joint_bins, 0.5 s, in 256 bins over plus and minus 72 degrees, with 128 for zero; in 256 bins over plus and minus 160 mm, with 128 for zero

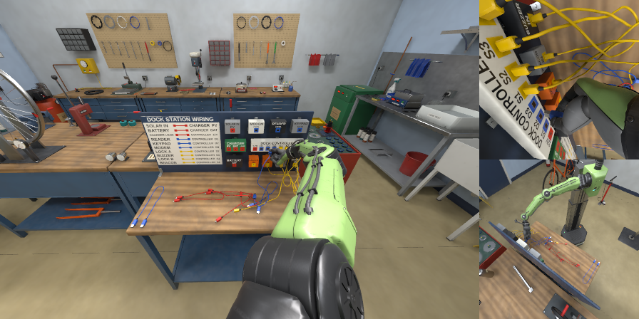R joints -39 83 33 45 -84, 328 -825 215, 96 -29 -5, -4 5 -100, 1, tips 18 37 124, 17 60 125, 7 45 62, -10 44 55. Torso joints 820. Base. Head -60 36. Camera 94 -77 711, 41 -70 -58, -86 -50 0

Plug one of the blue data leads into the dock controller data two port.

127 129 129 125 128 0 128 128 128 128 128 128 128 128 128 128 128 128 128 128 128 128 128 128
